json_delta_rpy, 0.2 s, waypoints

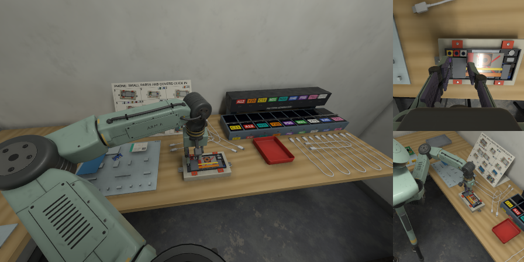R 628 -54 79, 12 3 -99, 0 -100 -3, 36. Base. Camera 241 -12 518, 78 -11 -62, -14 -99 0

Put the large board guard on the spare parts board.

{"arm": {"position": {"x": -0.3, "y": -2.0, "z": -13.0}, "rotation": {"roll": -0.3, "pitch": 0.0, "yaw": -0.1}}}
